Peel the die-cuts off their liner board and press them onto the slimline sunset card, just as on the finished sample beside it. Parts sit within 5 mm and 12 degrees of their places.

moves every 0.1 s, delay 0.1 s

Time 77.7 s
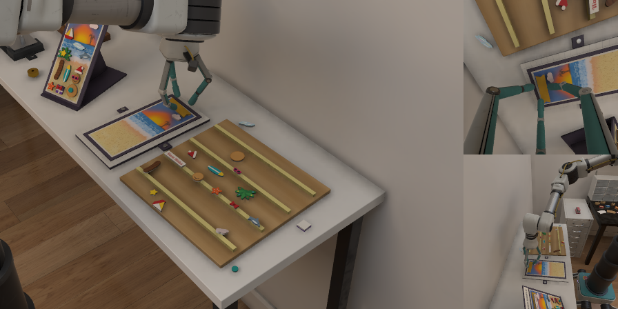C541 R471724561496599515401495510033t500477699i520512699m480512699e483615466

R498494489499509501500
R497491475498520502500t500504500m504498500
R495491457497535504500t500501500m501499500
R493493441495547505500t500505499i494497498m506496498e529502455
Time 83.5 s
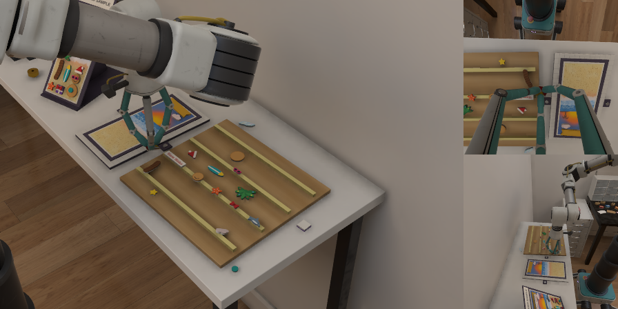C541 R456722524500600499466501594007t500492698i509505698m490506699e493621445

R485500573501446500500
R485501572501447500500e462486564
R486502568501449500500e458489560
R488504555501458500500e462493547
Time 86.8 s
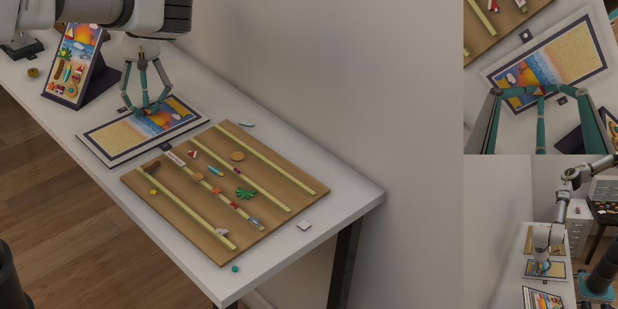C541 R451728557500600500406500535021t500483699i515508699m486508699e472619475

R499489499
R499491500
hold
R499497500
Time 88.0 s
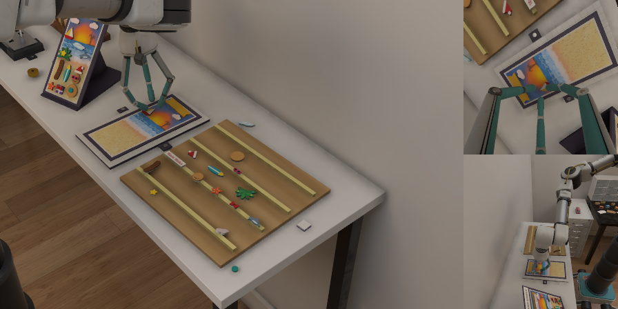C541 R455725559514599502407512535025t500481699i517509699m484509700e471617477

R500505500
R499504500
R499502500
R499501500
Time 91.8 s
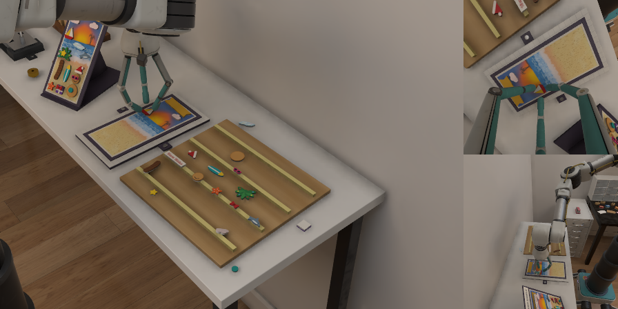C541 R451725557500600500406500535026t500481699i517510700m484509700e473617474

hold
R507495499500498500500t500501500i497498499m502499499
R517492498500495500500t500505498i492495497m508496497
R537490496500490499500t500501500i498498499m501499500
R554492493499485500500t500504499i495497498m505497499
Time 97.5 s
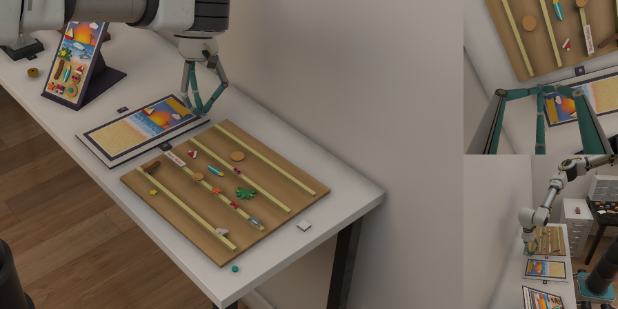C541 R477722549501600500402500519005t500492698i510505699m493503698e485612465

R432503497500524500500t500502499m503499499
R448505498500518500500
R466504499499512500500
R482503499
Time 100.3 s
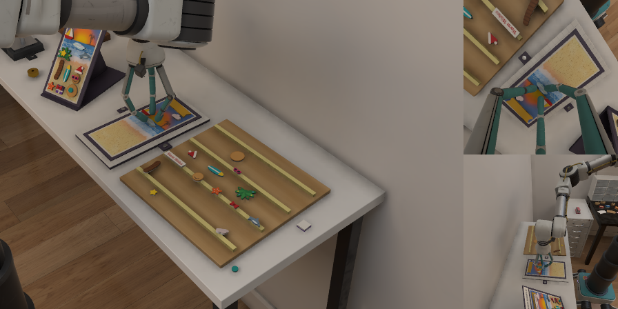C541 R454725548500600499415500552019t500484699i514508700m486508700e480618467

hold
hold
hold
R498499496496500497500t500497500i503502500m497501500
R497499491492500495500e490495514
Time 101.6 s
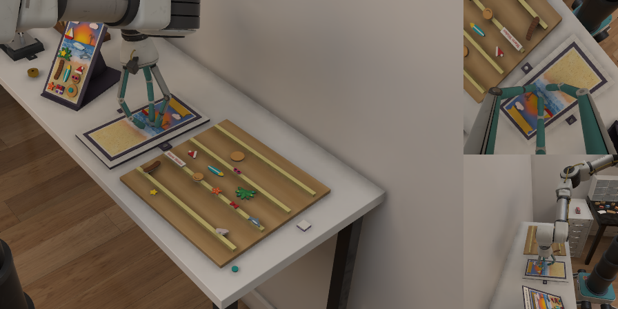C541 R454727543508599486415514551025t500481699i517510700m483509700e475617473

hold
hold
R499500500
Rm499501500
Rm499502500
hold
R499501500
hold
hold
Rm498502501
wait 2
R499498499m498503502
R499495500
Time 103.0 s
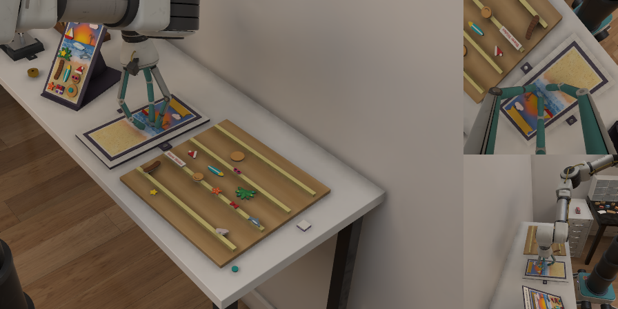C541 R454727543507599486415513551025t500481699i517510700m484509699e475617473

R504495501m497503502
R507496502
R508499502m500499499
R504502501m501498499
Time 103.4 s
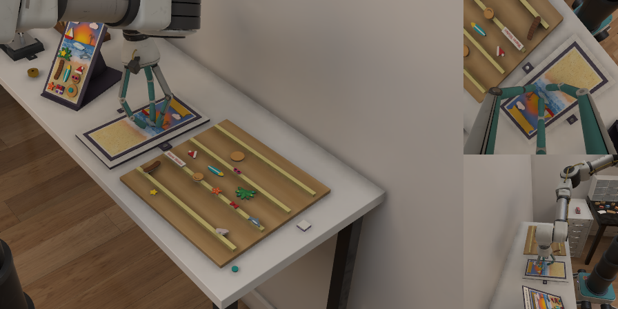C541 R456726543507599486415514551027t500481699i517510700m481512701e475617473

R501503500m502498499
R499503500
R498502500
R497501500
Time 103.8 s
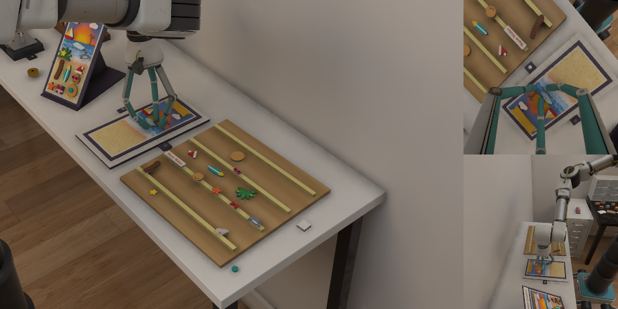C541 R457727543507599486415514551026t500481699i517510700m483510700e475618473

R496500500
R496499500
hold
R498498500
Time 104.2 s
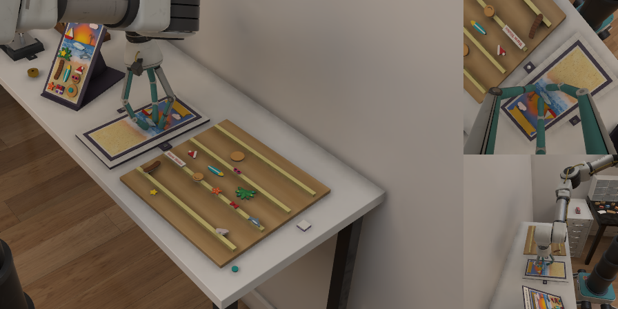C541 R456727543507599486415514551026t500481699i517510700m483510700e475618473

R500494500
R502489501501500500500
R500489505504500502500
R497493509508500505500
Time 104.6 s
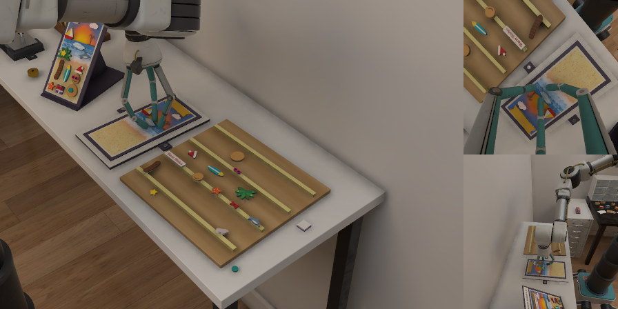C541 R456726544507599487415513551026t500481699i517510700m483510700e476617472

R495497511510500506500
R495499510510500506500e512501487
R495499507507500504500
hold
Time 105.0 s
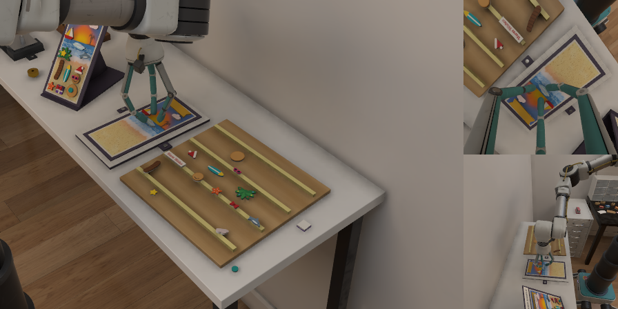C541 R455725547501600497415503552026t500481699i517510700m483510700e480617468

R497499502502500501500
hold
R499499500
hold
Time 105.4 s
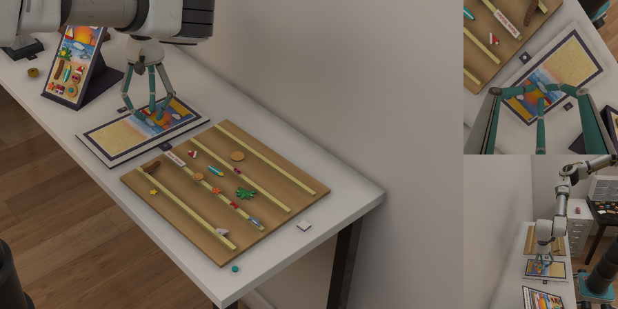C541 R454725548500600499415500552026t500481699i517510700m483510700e480617468

R496499500500500502500
R491499501501500507500
R487500502501500511500
R485500502501501513500
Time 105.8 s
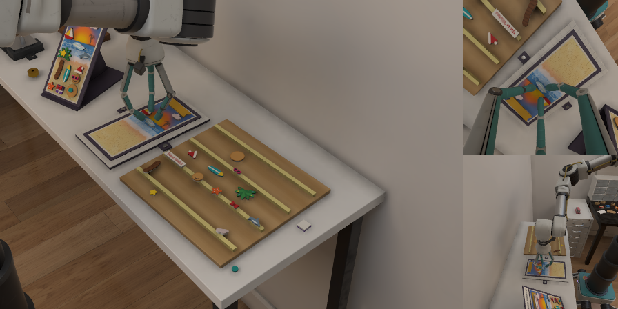C541 R453725548496600500415497552026t500481699i517510700m483510700e481618467

R487501502501500511500
R491503502
R495505501
R497505501
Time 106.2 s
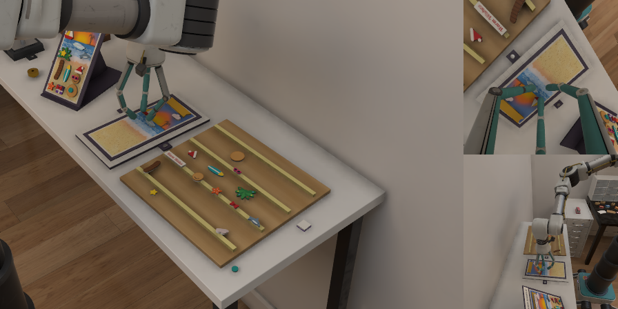C541 R449725549485599501416487552026t500481699i517510700m483510700e481620466

R498503500
hold
R499500500
R499500500
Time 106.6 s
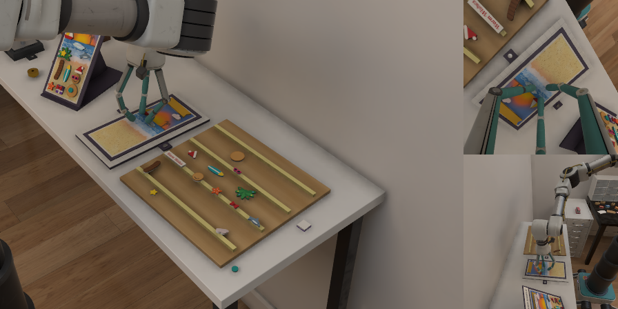C541 R449727549485599501416486552026t500481699i517510700m483510700e480620466

hold
hold
R499500500
hold
R499501500t500499501
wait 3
R498499500
R498496500t500498501
R498496495
R498496491t500498500
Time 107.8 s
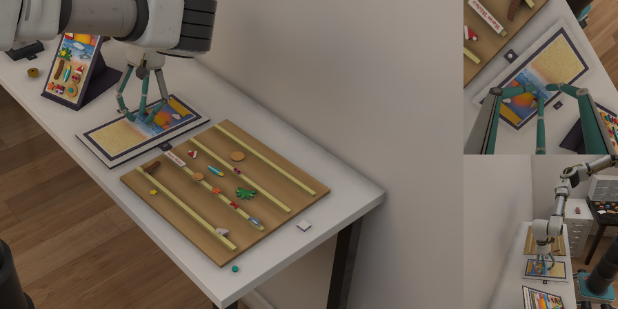C541 R448726549485599501416487552026t500480700i517510700m483510700e480620465

R498499491t500500499
R498502494t500501499
R498504498
hold
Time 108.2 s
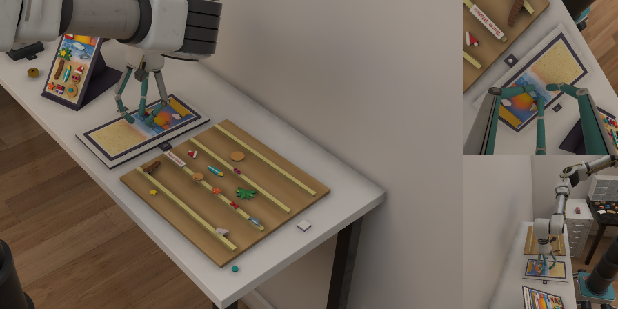C541 R448727547485599501416486552026t500480699i517510700m483510700e482621463

R499502501
R500501501
R500500502
R500499503
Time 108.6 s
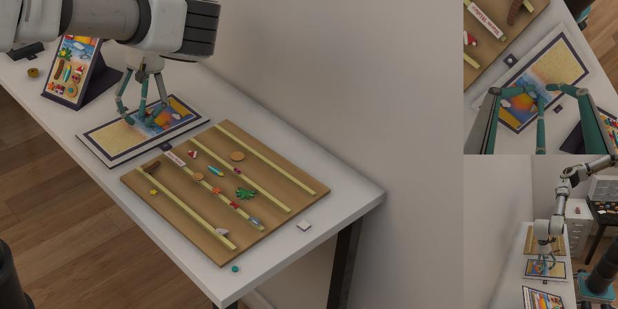C541 R448727547485599501416486552026t500480699i517510700m483510700e481621464

hold
R499498501
R498494499
R499489497500500499500
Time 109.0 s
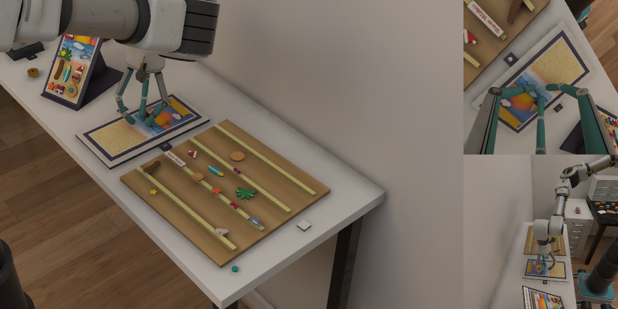C541 R448727547484599501416486552026t500480699i517510700m483510700e481621464

R504489499500500495500
R510493502499500490500
R512497504499500488500
R512499505498500488500e492491515
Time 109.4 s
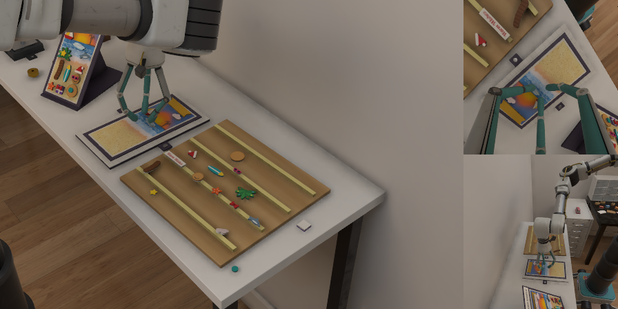C541 R451725547492600500415493552026t500480699i517510700m483510700e482619465

R509499503499500491500
hold
R501499501
hold
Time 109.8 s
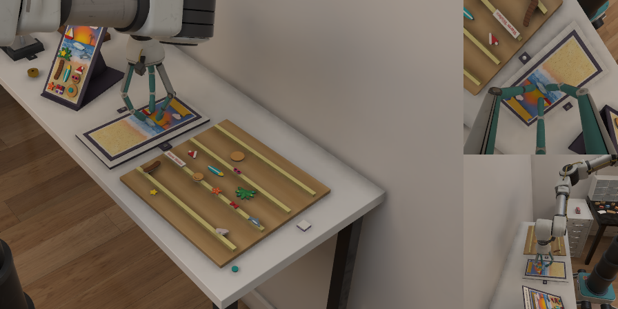C541 R454725548500600499415500552026t500480699i517510700m483510700e480617468

hold
R503496494t500503500i497498500m503498500
R509492485i495497499m504498499
R521491468500498500500t500507498i490494497m509495497
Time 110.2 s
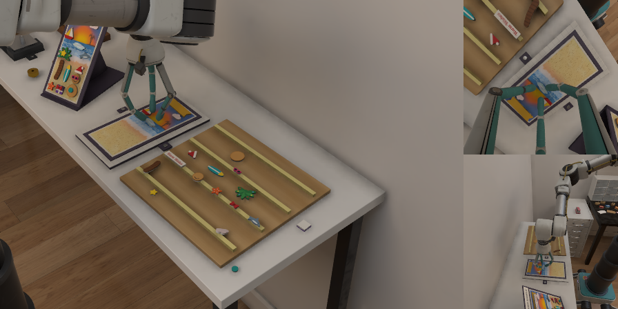C541 R456724547500600499415500552021t500483699i514508700m485509699e482616466

R531492454500497500500t500501500i498499500m502499500
R540494442500496500500i502501501m499501501
R544496437500496500500e539487442
R544497434500496500500e536485438
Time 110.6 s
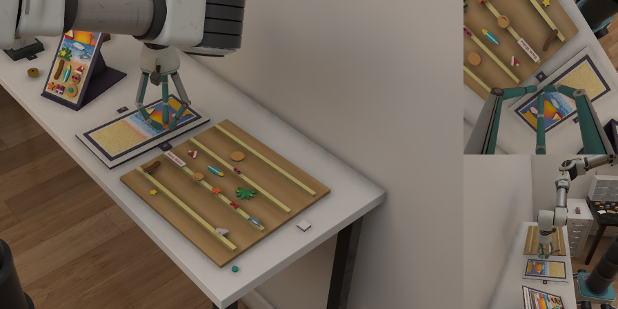C541 R467722531500600500413500549018t500484699i513507700m487508699e494613451

R544498433500496500500m499500500e532485437
R545498434500496500500e527486435
R545499433500496500500e523485434
R545499434500496500500
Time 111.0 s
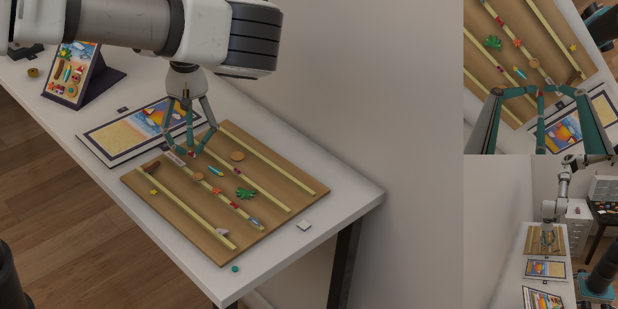C541 R482722509500600500411500545018t500484699i513507700m486508699e504608430

R545499434500496500500
R544499434499496500500
R544498434499496500500
R544498435499496499500e503483440
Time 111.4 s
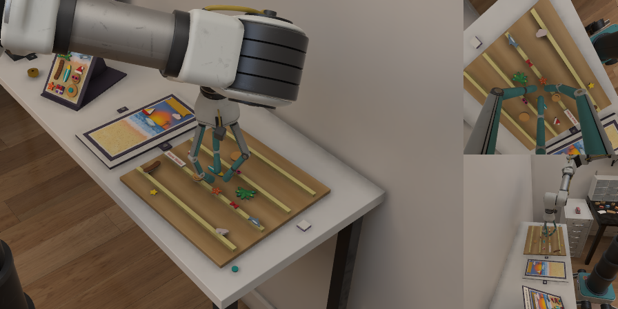C541 R497722488500600500409500541019t500484699i513507700m486508699e507604409

R542497438500496499500e500483443
R534497450e499484456
R523497464500497500500e498490468
R512498480
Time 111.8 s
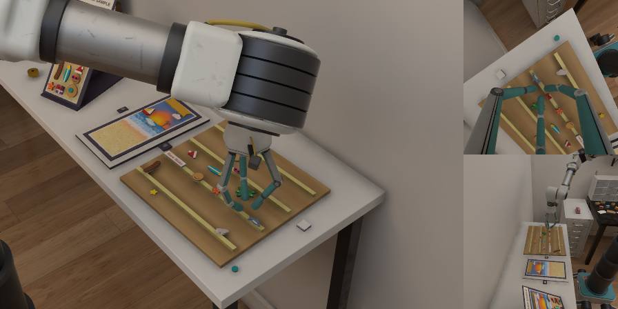C541 R509721471500600501407500538019t500484699i513507700m486508699e507599393

hold
hold
hold
hold
R500502500
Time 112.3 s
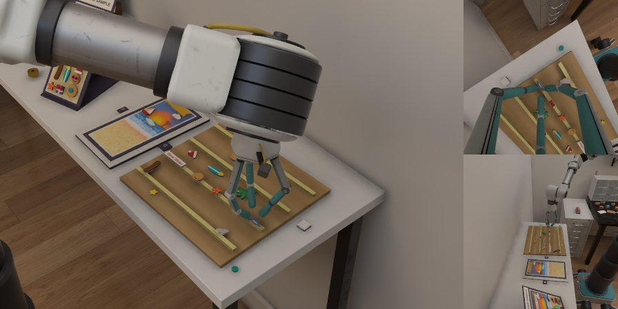C541 R510721468500600500407500537019t500484699i513507700m486508699e507598391

R501506500
R502509500
R502510500
R501509500
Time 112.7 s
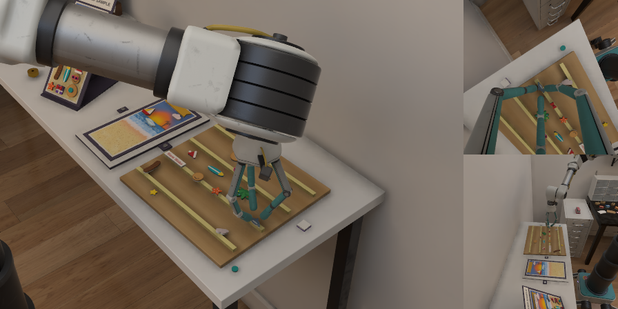C541 R511724468500600500407500537019t500484699i513507700m486508699e507600392

R500508500
R499506500
hold
R499501500
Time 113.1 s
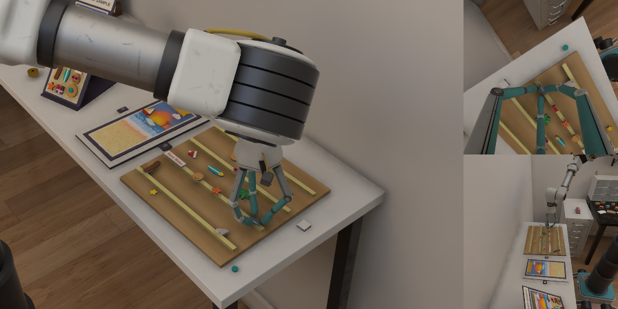C541 R512726468500600500407500537019t500484699i513507700m486508699e507601393

hold
Rt500502500i497498500m502499500
Rt500505500i495497500m504498500
hold
Rt500505500i499500499m504498500
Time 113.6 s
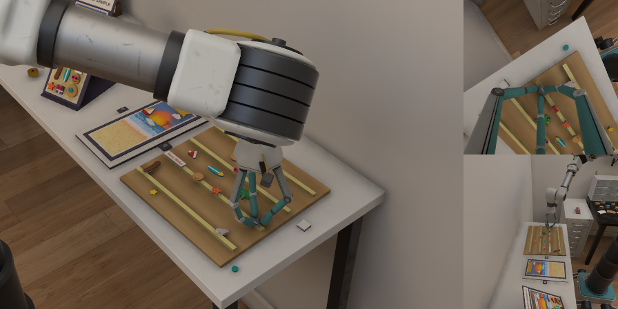C541 R512727468500600500407500537013t500487699i511506700m489507699e507601393

Rt500505500i500500499m504498500
Rt500500501m504498500
Rt500499500m504497500
Rt500503499i497498499m502499499
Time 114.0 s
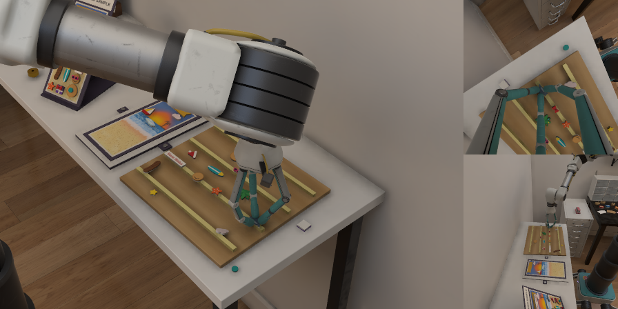C541 R512726468500600500407500537009t500489700i511507700m493504700e507601393

Rt500508497i492495497m507496497
Rt500509497i491495497m508496496
Rt500506498i491495497m508496497
Rt500505499m507496497
Rt500506498i492495497m509495496
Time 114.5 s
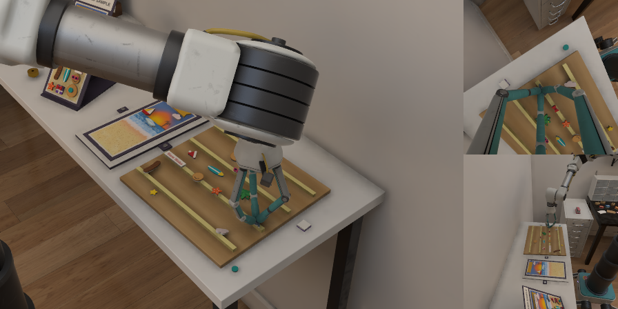C541 R512726468500600500407500537001t500494699i508505698m495503699e507601393

Rt500507498i491495497
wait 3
R498496500
R497492501
R494489506t500505498i493496497m507496497
R488487514500499500500t500503499i494496498m505497498
R476489528500497500500
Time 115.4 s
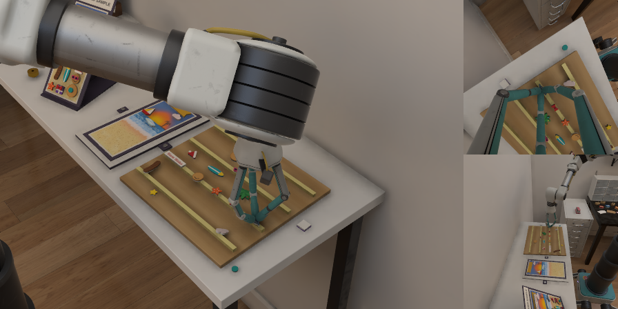C541 R511724469500600500407500537001t500495698i508505699m495503698e507600393

R466491542500496500500e503503535
R458494553500496500500
R453496558500495500500
R451497560500495500500
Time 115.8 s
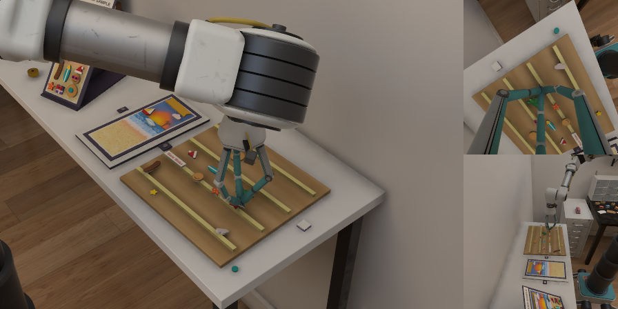C541 R501722482500600500406500533001t500494699i508505699m495503698e508602406

R450498560500495500500
R451498560500495500500e490512562
R450498560500495500500e487510562
R450499560500495500500
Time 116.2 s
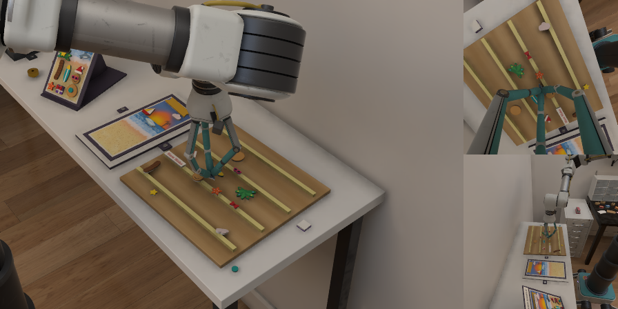C541 R486722501500600500404500528001t500494699i508505699m495503698e505606426

R450499560500495500500
R451500560500495500500
R451500561500494500500
R452501559500495500500e468510559
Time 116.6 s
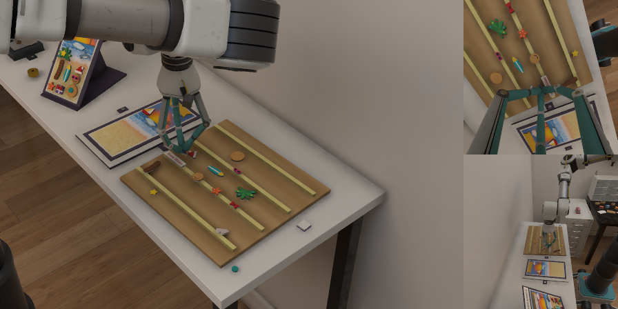C541 R471722521500600500402500522001t500494699i508505699m495503698e497610446

R454502556500495499500e465510556
R462504545500496499500e469508544
R472505533e476506530
R484503519501498500500
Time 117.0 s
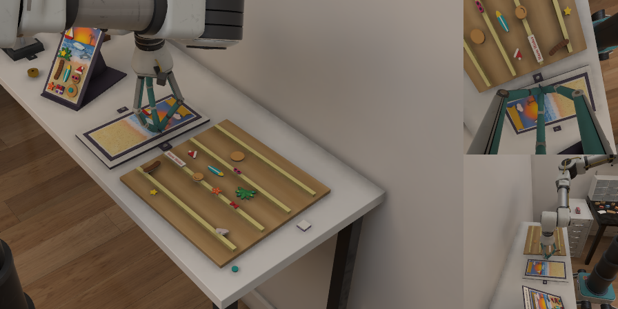C541 R457723537500600499401501517001t500494699i508505699m495503698e487613462

hold
hold
hold
hold
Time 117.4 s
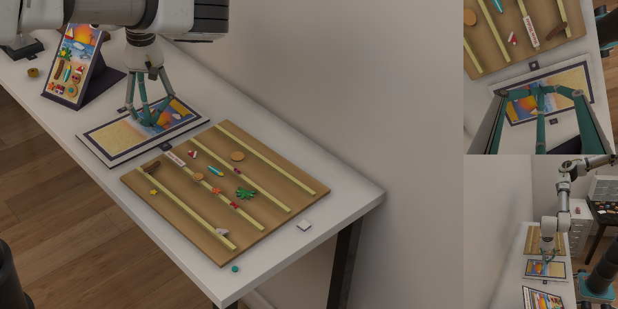C541 R454724541500600500401500516001t500494699i508505699m495503698e486613463

R500505501499504500500
R502510501498507501500
R502511501498507501500
R501509501
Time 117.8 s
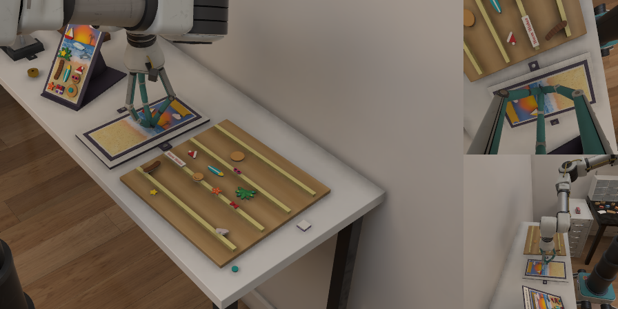C541 R455726541500600498402500520001t500494699i508505699m495503698e484615464

R499505500
R499503500
Rt500501499i497498498m502499499
Rt500495500i501501499m496502500
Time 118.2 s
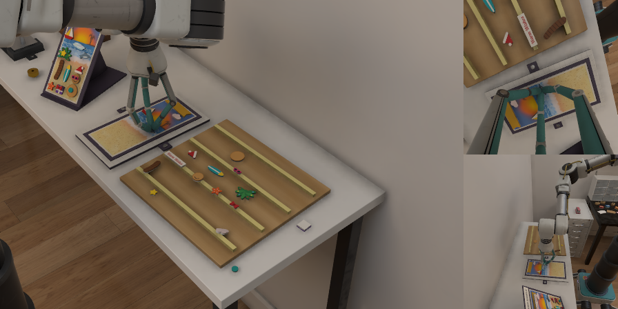C541 R455728541499600498403500522001t500494699i508505699m495503698e484616464

Rt500491501i504503501m492504501
Ri505503501
Rm495503501
hold
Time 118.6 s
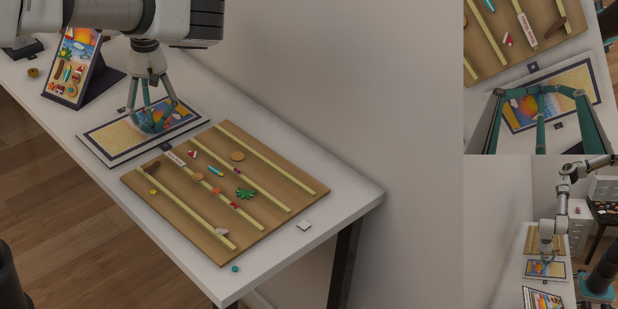C541 R455728541499600498403500522014t500486699i512507699m490506699e484616464

R498497501m497502501
R498494501
R498491501m496502501
R499489500m498501501
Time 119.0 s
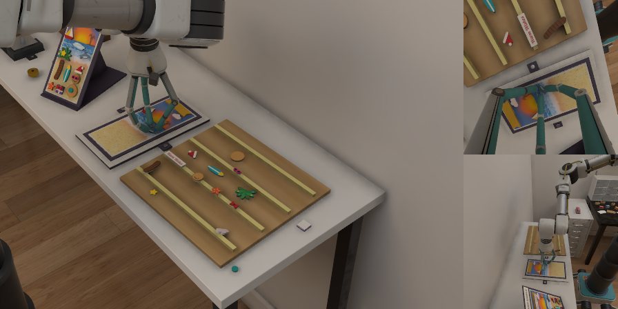C541 R455727541499600498403500522017t500485700i513507699m487508700e484616464

R499491500m501500500
Rm501499500
hold
hold
